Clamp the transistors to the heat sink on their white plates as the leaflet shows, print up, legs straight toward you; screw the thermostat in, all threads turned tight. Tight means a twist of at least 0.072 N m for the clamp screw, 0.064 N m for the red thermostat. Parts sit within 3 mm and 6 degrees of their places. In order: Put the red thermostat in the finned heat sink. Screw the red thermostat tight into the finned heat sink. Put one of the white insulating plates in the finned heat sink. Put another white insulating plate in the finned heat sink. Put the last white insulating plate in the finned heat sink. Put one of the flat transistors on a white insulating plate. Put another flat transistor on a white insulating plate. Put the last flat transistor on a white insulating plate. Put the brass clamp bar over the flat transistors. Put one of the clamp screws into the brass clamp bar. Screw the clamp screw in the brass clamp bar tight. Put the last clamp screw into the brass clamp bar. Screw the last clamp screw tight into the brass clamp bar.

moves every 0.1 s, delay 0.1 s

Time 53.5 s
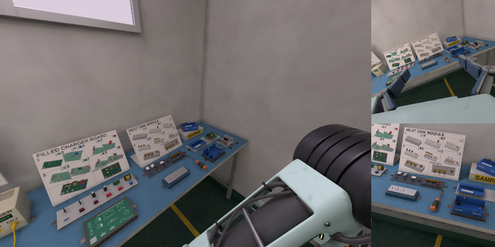C525 R572605335446517582584506554138e550529282

hold
B500499500
B499495500
B498489500
B497484500
B496480500
B496476500
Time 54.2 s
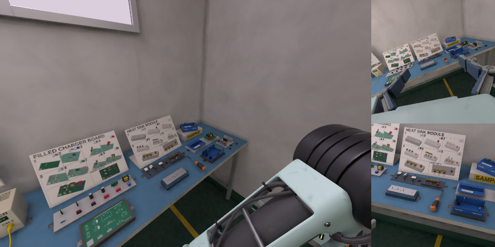C525 R572605335446517582584506554138e551529282

B495472500
B494469500
B494466500
B494464500
B494464500
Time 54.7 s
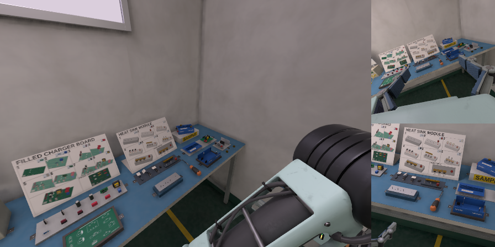C525 R572605335446517582584506554138e551529283

B493464500
B494465500
B494465500
B494468501
B494470501
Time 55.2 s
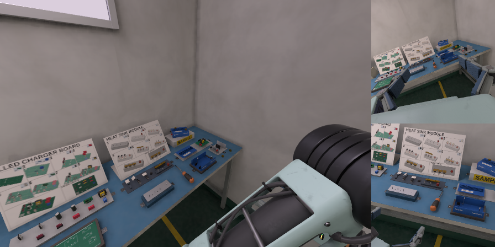C525 R572605335446517582584506554138e550529282

B495475500
B496478500
B497482500
B498487500
B499492500
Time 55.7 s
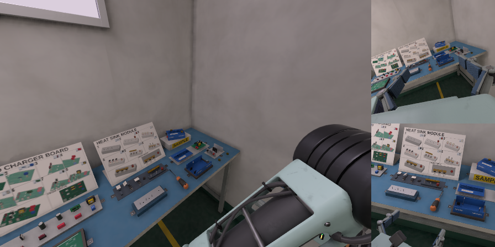C525 R572605335446517582584506554138e550529282

hold
hold
hold
hold
hold
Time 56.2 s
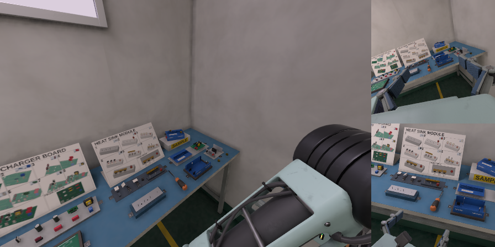C525 R572605335446516582584506554138e550529282

R501505508500500497500
R502511517500500493500
R502519528499499488500
R501526538498498483500
R500531547497497479500
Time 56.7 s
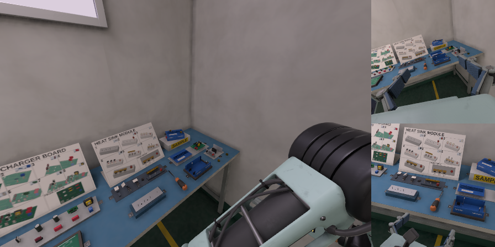C525 R573612344447524582583495555138e549530287

R497535552496497476500
R494536553495496474500
R490536553494494473500
R486534552493493472500
R481532550492492471500
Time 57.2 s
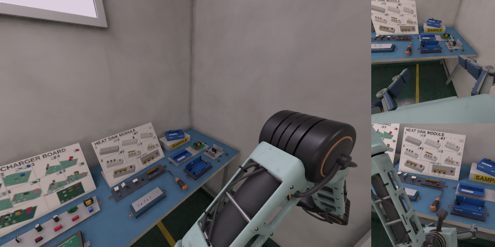C525 R568633375458556572564461567138e542529302

R476528546492492471500
R472524543492491472500
R469520538492491473500e467491516
R464515535492492474500
R457509530493493474500
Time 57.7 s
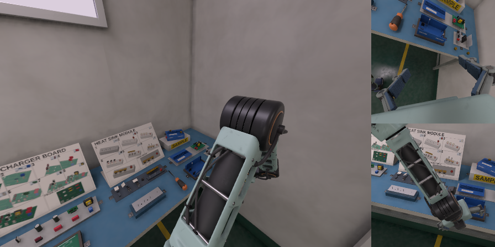C525 R555645396479579558530449581138e525525313

R452504526494493475500
R452500519495495479500
R455497514497497483500
R459495509499498487500
R461495506500499491500
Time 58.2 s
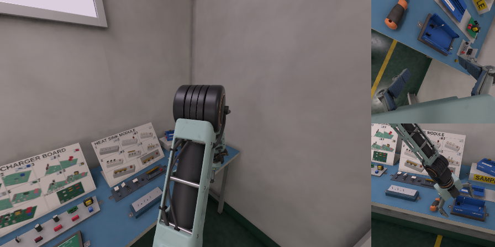C525 R530646407506587550501450587138e499521317

R463494504501501494500
R463494502502502495500
R460495500502502497500
R456496499502503499500
R450497497503506503500
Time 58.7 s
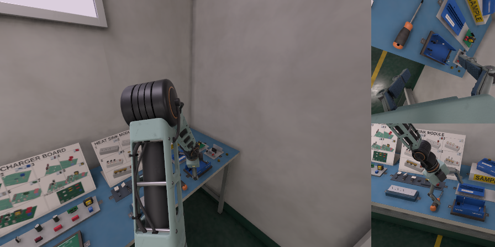C525 R510643409516584552498448585138e476521314

R443499494503508508500
R439502491501512514500
R437505488499516519500
R438507488496518523500
R441507488493519525500
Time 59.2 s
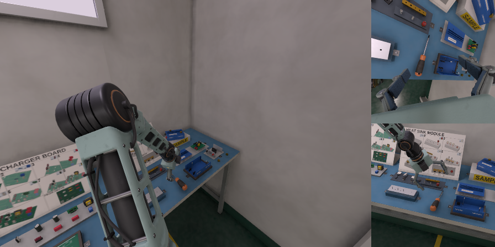C525 R478643404508586551530450581138e457523306

R443504490489519527500
R443500491487518527500
R449495494488515524500
R459493496490511519500
R472493498493506513500
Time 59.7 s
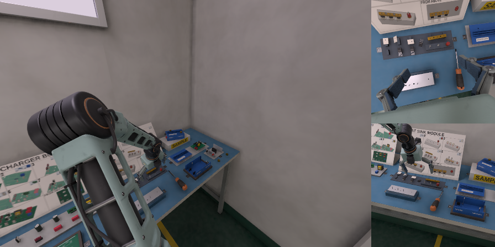C525 R449644399481592534571489569138e451526306

R485496499496502508500
R494498499498501504500
R498499500
hold
R500500500
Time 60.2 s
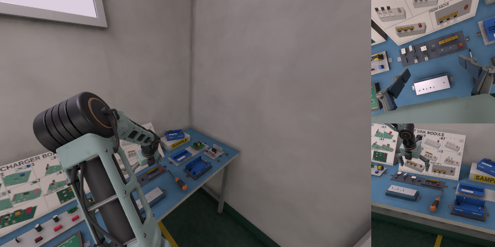C525 R442642399473592530575500566138e452526307

hold
hold
R502502506498500498460
R505504513496500496460
R508507521495499495460
R512508528494499495460
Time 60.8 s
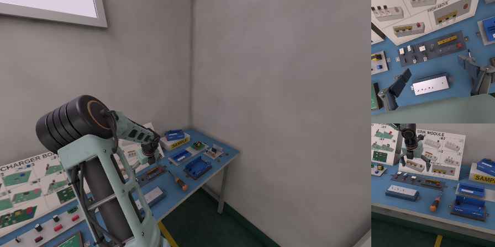C525 R444643403477594526575500566124e448531312

R515511535493500494460
R516515539493500493460
R517519540493499493460
R516521538493499494462
R514523532493500494500
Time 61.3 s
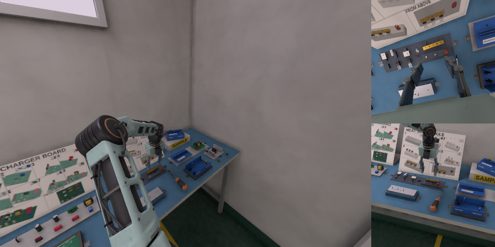C525 R452651422489599512574500567053e447553335

R510524525494500494500
R506524516495499494500
R503521509496499495500
R501515504498500497500
R500508501
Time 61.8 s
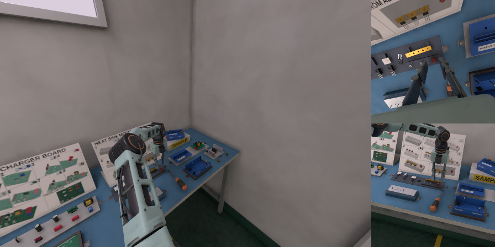C525 R457664432500600500574500568037e451572347

R500504500500500500500
hold
hold
hold
hold
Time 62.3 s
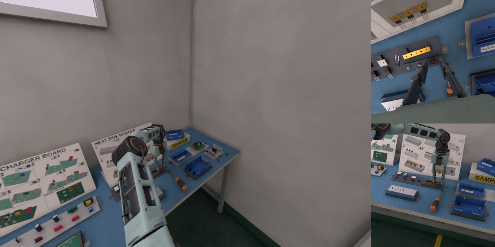C525 R457665432500600500574500568037e451573347

hold
R500506500
R501511500
R501512500
R500509500
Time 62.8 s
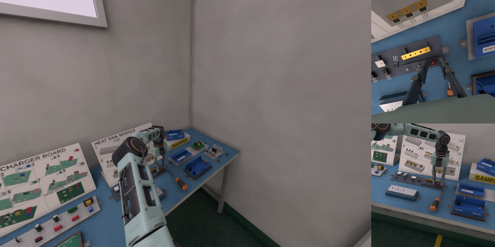C525 R457669432500600500574500568037e451574348

R500506500
hold
hold
R500500500500500500463
hold
hold
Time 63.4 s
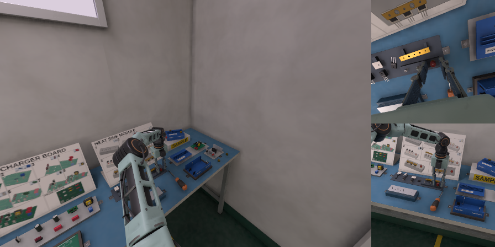C525 R457670432500600500574500568034e451575348

hold
hold
hold
hold
hold
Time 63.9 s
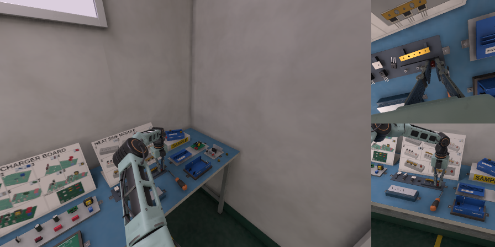C525 R457670432500600500574500568015e451575348

R500498500
R500497500
R500496500
R500496500
R500494499500499500500
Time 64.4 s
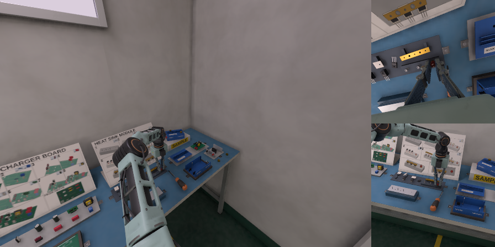C525 R457669432500600500574500568014e451574348

R500493499500496500500
R500492499500489500500
R500492498500481500500
R501492496500475500500
R501492494500472500500e498490495
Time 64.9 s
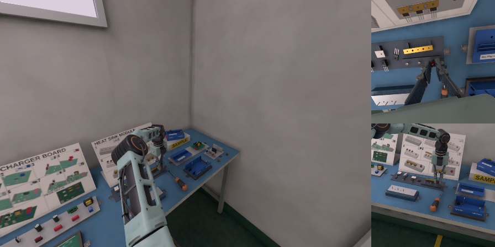C525 R457664431500600500548500588014e452570347

R500492492500470500500
R500493489500468499500
R501493488500465499500
R501493487500463499500
R500494486500461500500
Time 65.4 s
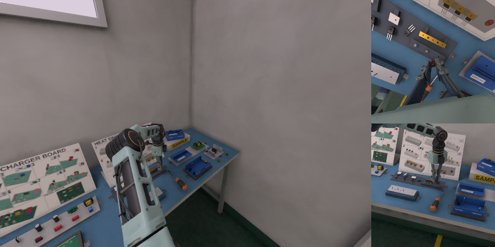C525 R457661425500600500492500600014e451561342

R500495485500460500500
R501496485500459499500
R501497485500457499500
R501497484500455500500
R501497484500454500500
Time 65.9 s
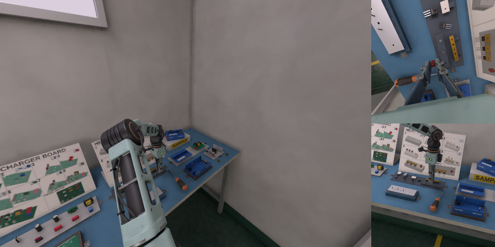C525 R458659417500600500422500563014e455550337

R501497485500454499500
R501498485500454499500
R501498485500453500500e510485493
R501498484500452500500
R501499484500451499500
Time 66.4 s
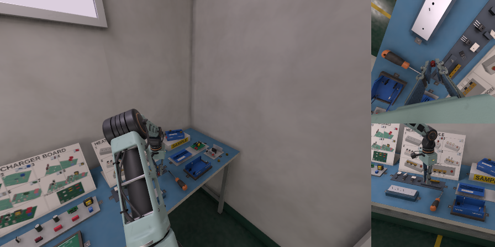C525 R458658408500600501402500478014e461541333

R501500485500452499500
R501500485500452500500
R501500484500452500500
R501500484500452499500
R501500485500452499500
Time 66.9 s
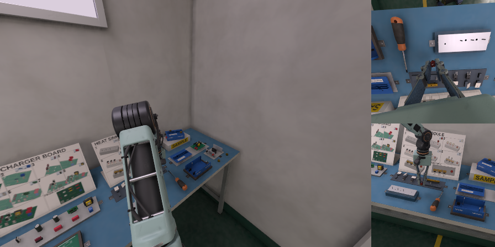C525 R459658400500600500458500409014e469534330

R500501486500454500500
R501501487500454500500
R501501488500455500500
R501501488500457499500
R501502489500458499500
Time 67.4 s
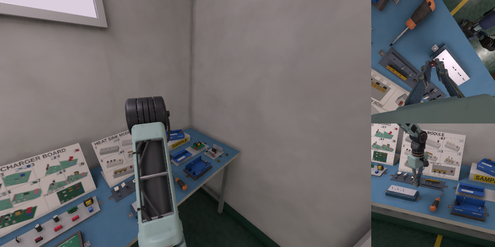C525 R459658392500600500549500413014e477530328

R500502490500459500500
R500503490500461500500
R501502491500462500500
R501502492500465500500
R500503494500467500500
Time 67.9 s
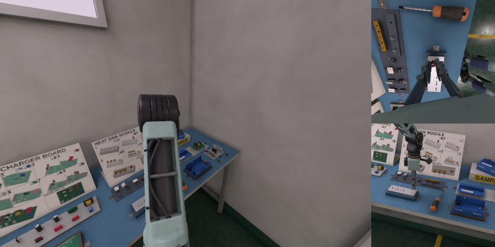C525 R459660388500600500592500461014e484529328

R500504494500469500500
R501503495500472500500
R501503497500475500500
R500504498500477500500
R500504499500486500500
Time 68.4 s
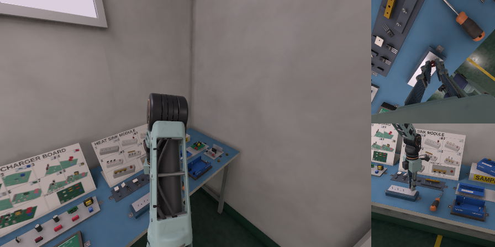C525 R459662385500600499599500513014e488530330

R500503500500494500500
hold
R500501500
hold
hold
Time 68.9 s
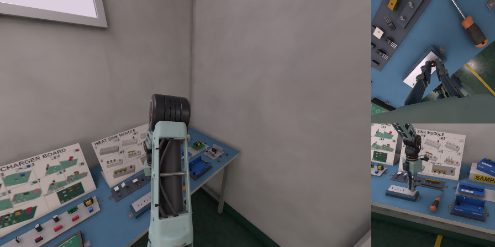C525 R459663385500600499598500518014e489530330

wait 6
R500501500
R500503500501499500500
R500504500
R499504500
R499503501
